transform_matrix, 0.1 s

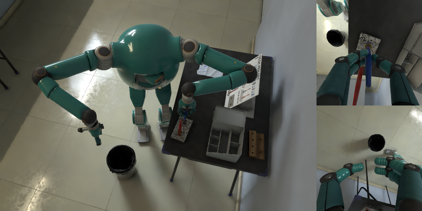R 425 -303 846, 0 0 -100, -99 -13 0, 21, tips 0 -20 129, 12 19 130, -12 18 130. L 338 187 862, 1 0 -100, 22 98 1, 5, tips 0 12 145, 12 -10 147, -12 -10 146. Base. Camera 1070 -5 2178, -52 3 -85, 9 100 -2
right matrix: 0.127 -0.992 -0.001 0.425 -0.992 -0.127 -0.005 -0.303 0.005 0.002 -1.000 0.846; gripper: 0.021; thumb: 0.000 -0.020 0.129; index: 0.012 0.019 0.130; middle: -0.012 0.018 0.130
left matrix: -0.975 0.220 0.011 0.338 0.220 0.975 0.003 0.187 -0.010 0.005 -1.000 0.862; gripper: 0.005; thumb: 0.000 0.012 0.145; index: 0.012 -0.010 0.147; middle: -0.012 -0.010 0.146
base: 0.000 0.000 0.000

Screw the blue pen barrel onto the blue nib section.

left matrix: -0.827 0.562 0.011 0.338 0.562 0.827 -0.001 0.186 -0.010 0.005 -1.000 0.863; gripper: 0.000; thumb: 0.000 0.006 0.143; index: 0.012 -0.005 0.145; middle: -0.012 -0.007 0.145
